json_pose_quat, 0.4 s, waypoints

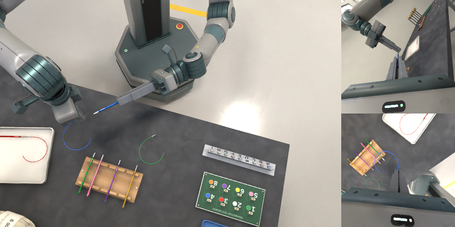R 574 -534 1012, 0 0 -100, -100 6 0, 2. L 583 -399 1008, 0 -100 0, -67 0 -74, 5. Camera 948 -422 1775, -31 17 -94, 48 88 0
{"right": {"position": [0.574, -0.534, 1.012], "rotation": [0.002, 0.686, -0.727, -0.001], "gripper": 0.002}, "left": {"position": [0.583, -0.399, 1.008], "rotation": [0.253, 0.253, -0.661, 0.660], "gripper": 0.005}}

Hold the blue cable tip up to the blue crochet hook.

{"right": {"position": [0.582, -0.522, 1.017], "rotation": [0.001, 0.707, -0.707, 0.000], "gripper": 0.001}, "left": {"position": [0.582, -0.399, 1.008], "gripper": 0.000}}
